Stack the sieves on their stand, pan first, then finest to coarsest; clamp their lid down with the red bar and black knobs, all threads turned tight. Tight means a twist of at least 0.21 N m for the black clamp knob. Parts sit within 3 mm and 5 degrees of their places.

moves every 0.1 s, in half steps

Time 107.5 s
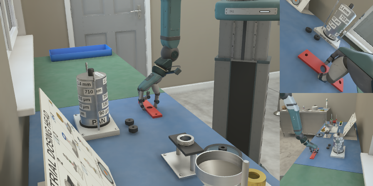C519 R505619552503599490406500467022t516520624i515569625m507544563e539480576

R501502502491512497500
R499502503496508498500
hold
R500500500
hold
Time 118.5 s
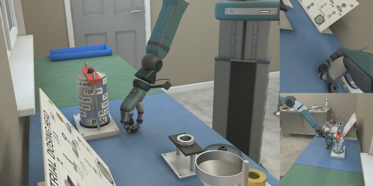C519 R489618501500600500424500435017t515523625i515566625m507543573e549495559

Rt501512497m500500497
Rt501514497i502487497m500500497
Rm500500497
Rm500500497
Rm500500497
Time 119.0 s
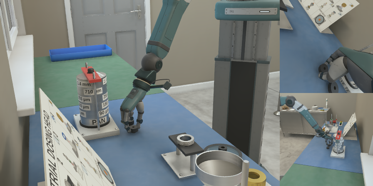C519 R489618501500600500424500435016t515524624i516565626m507544568e549496559

hold
R500498500m500500497
R500486500
R499470503
R499444510m500501498
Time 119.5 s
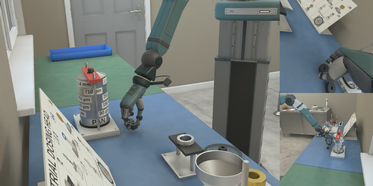C519 R489613502500600500424500435016t515524624i516565626m507544565e549492559

R499418517500502500500
R498402526502504499500
R494396528502504499500
R486394522502504499500
R474396512500504500500
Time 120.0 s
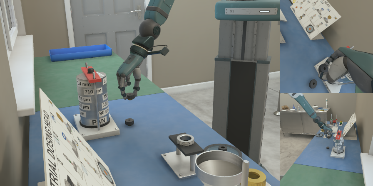C519 R487586507500600500422500437016t515524624i516565626m507545563e551468563

R458400499500504500500
R445406486502504499500
R437412477502504499500
R435418474
R436422473500502500500
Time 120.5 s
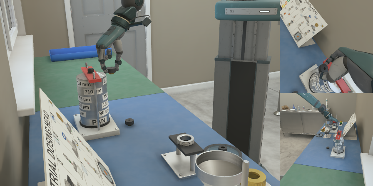C519 R471562502500600500420500440016t515524624i516565626m507545563e551461567

R437432474500504500500
R442468478
R453504483
R472520490
R488520496
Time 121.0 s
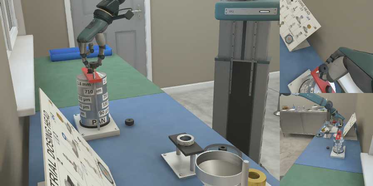C519 R460558498501600501419501441016t515524624i516565626m507545563e547472566

hold
R499504503498502501500
hold
hold
R502500499
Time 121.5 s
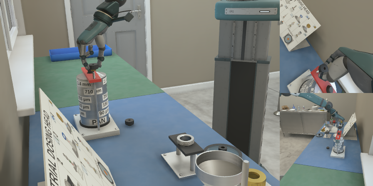C519 R460559498500600500419500442016t515524624i516565626m507545563e547473566

R501504497
R499508498
R499512498
R500510500
R500510500
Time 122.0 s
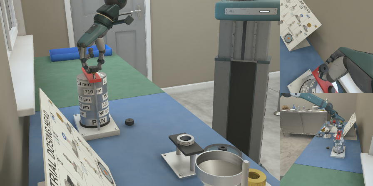C519 R459561498500600500419500441016t515524624i516565626m507545563e547475566

R500510500
R500510500
R500508500
R500508500
R500510500
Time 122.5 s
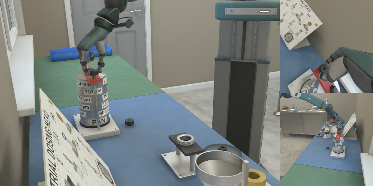C519 R459564498500600500419500441016t515524624i516565626m507545563e546477565

R500508500
R500506500
hold
hold
R500500500
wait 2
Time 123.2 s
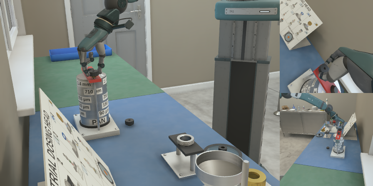C519 R459565498500600500419500441017t515524624i516566626m507545563e546477565

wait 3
R502502499t501508498i501493498
Rt500501500i500499500
Rt500498500i500502500
Rt500496500i500504500
Rt500491500i500511500m500499502
Rt500480500i500523500m500499506
Rt500484500i500519500
